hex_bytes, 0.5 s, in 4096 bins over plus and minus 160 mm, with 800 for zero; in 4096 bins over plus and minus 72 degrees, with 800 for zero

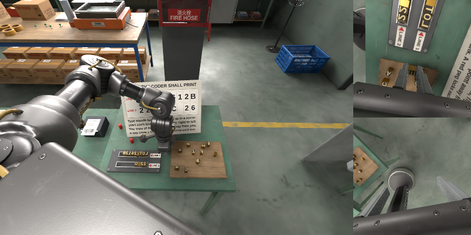R 463 348 119, 0 100 0, 88 0 -47, 110. L -53 669 358, 0 100 0, 1 0 100, 19. Base. Head 28 50. Camera 744, 0 77 64, 100 0 0

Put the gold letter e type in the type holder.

800800800800800800000E1664A8727F87FB80FE91800800800800800
